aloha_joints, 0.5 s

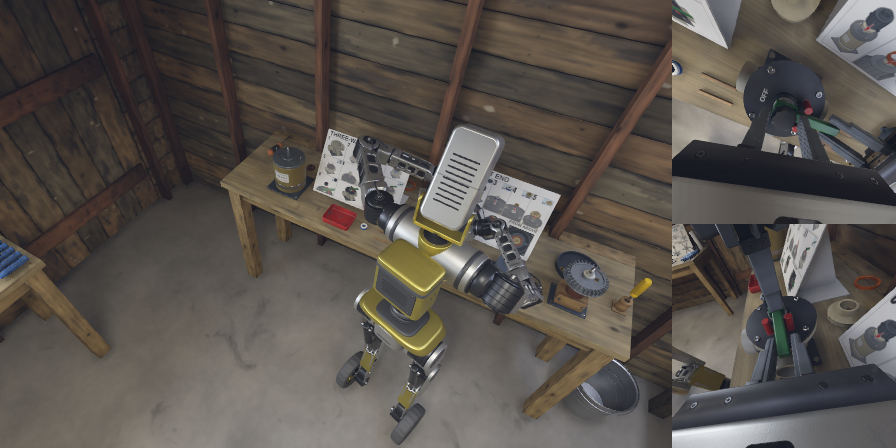R joints 46 11 -61 74 -78 61 -71, 408 131 124, -26 86 -44, 96 28 0, 21. L joints 93 54 -105 118 -94 79 94, 378 206 153, -1 0 -100, 50 -87 -1, 39. Torso joints 465. Base. Camera -704 -311 1352, 48 46 -75, 71 -70 2
[1.615, 0.941, -1.827, 2.061, -1.644, 1.370, 1.648, 0.36, 0.797, 0.193, -1.060, 1.295, -1.355, 1.064, -1.244, 0.19, 0.465, 0.000, 0.000, 0.000]

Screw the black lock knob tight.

[1.597, 0.950, -1.809, 2.062, -1.652, 1.370, 2.490, 0.00, 0.796, 0.192, -1.060, 1.292, -1.355, 1.064, -1.247, 0.19, 0.466, 0.000, 0.000, 0.000]
